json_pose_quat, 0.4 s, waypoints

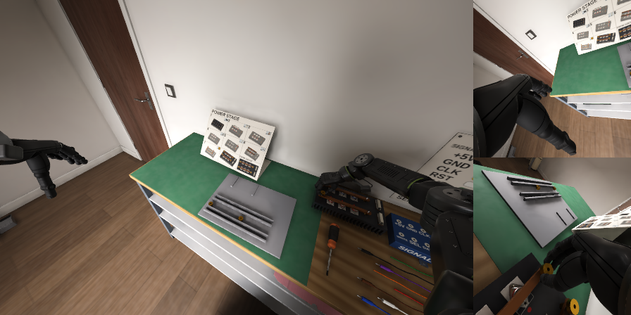R 519 -450 87, 1 0 -100, 36 93 0, 13, tips 13 24 104, 20 50 105, 5 49 105, -9 36 47, -19 35 42. L 425 331 404, 0 0 -100, -100 0 0, 81, tips 13 10 103, 18 -89 104, 3 -90 105, -11 -90 102, -24 -88 86. Base. Camera 137 -11 663, 75 -10 -65, -13 -99 0
{"right": {"position": [0.519, -0.450, 0.087], "rotation": [0.005, 0.181, 0.983, 0.000], "gripper": 0.013, "thumb": [0.013, 0.024, 0.104], "index": [0.020, 0.050, 0.105], "middle": [0.005, 0.049, 0.105], "ring": [-0.009, 0.036, 0.047], "little": [-0.019, 0.035, 0.042]}, "left": {"position": [0.425, 0.331, 0.404], "rotation": [0.001, 0.707, -0.707, -0.001], "gripper": 0.081, "thumb": [0.013, 0.010, 0.103], "index": [0.018, -0.089, 0.104], "middle": [0.003, -0.090, 0.105], "ring": [-0.011, -0.090, 0.102], "little": [-0.024, -0.088, 0.086]}, "base": [0.000, 0.000, 0.000]}

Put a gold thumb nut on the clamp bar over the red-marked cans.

{"right": {"position": [0.519, -0.450, 0.085], "rotation": [0.006, 0.181, 0.983, 0.000], "gripper": 0.000, "thumb": [0.014, 0.038, 0.100], "index": [0.019, 0.044, 0.103], "middle": [0.004, 0.040, 0.100], "little": [-0.018, 0.035, 0.042]}}
